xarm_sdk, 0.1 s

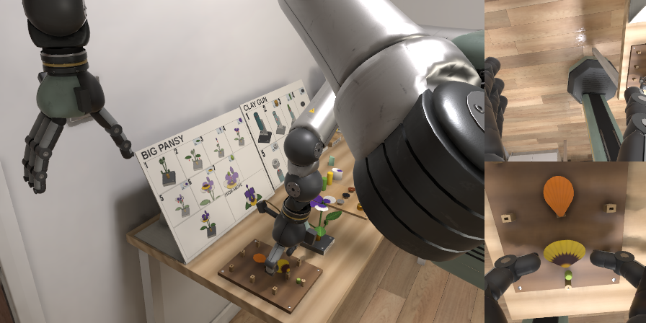R 440 -26 48, 16 0 -99, 20 -98 3, 48, tips 0 -34 129, 23 99 132, 0 32 131, -23 100 131. L 562 342 379, 0 0 -100, 0 -100 0, 126, tips 0 76 145, 23 -74 147, 0 -74 147, -23 -74 147. Base. Camera -13 533 667, 65 -61 -45, -67 -74 3
right.set_servo_cartesian([440.4, -25.9, 47.8, 178.2, -8.9, 11.8])
right.set_gripper_position(323)
right.move_thumb(0.0, -33.7, 129.3)
right.move_index(23.0, 99.1, 132.3)
right.move_middle(0.0, 31.9, 130.6)
right.move_ring(-23.0, 100.4, 131.2)
left.set_servo_cartesian([562.2, 342.0, 379.0, -180.0, 0.0, 0.0])
left.set_gripper_position(850)
left.move_thumb(0.0, 75.7, 144.9)
left.move_index(23.0, -74.1, 146.5)
left.move_middle(0.0, -74.1, 146.5)
left.move_ring(-23.0, -74.1, 146.5)
base.move(0.0, 0.0, 0.0)

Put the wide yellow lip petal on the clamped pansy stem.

right.set_servo_cartesian([440.4, -25.9, 45.0, 178.2, -8.9, 11.8])
right.set_gripper_position(322)
right.move_thumb(0.0, -34.0, 129.8)
right.move_index(23.0, 103.1, 128.3)
right.move_middle(0.0, 32.0, 130.5)
right.move_ring(-23.0, 103.6, 128.9)
left.set_servo_cartesian([562.2, 341.8, 379.0, -179.9, 0.0, 0.0])
base.move(0.0, 0.1, 0.0)
